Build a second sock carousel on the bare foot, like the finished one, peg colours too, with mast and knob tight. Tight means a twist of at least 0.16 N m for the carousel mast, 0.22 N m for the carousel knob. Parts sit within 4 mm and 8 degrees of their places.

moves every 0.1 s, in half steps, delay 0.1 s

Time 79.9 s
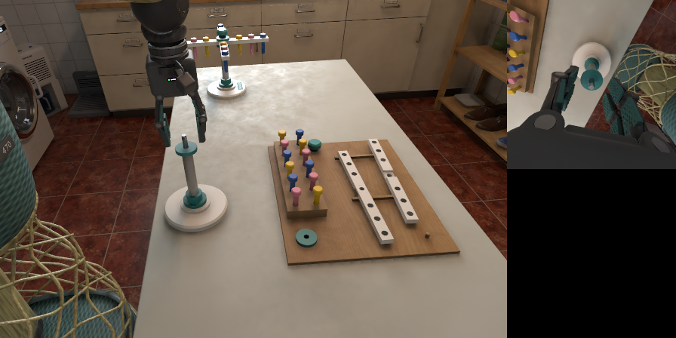C538 R468591396500600500402500480054e428460308

R566476506498502501500e521516497
R588496509498504501500e541528511
R601514511500504500500e552534521
R603526510500504500500e555538526
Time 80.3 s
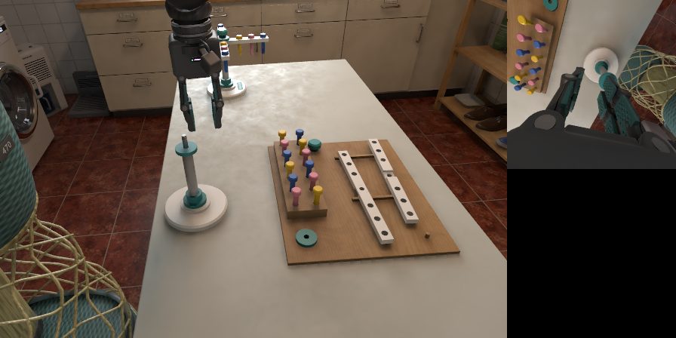C538 R480586397500600500402500482036e433464308

R601532511499506498500e556542528
R601536511501506497500e557544530
R598538510501506497500e555546531
R598540510501506497500e555550531
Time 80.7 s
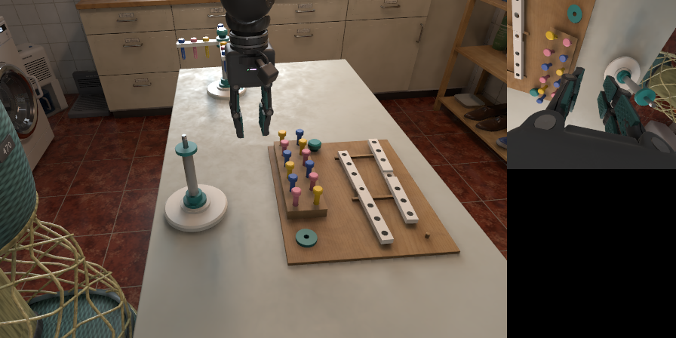C538 R503593399499600500401499486036e445473314

R598542510499506498500e553552532
R600542509499506498500e552556534
R600542509501506497500e550558534
R598540510501506497500e550562534
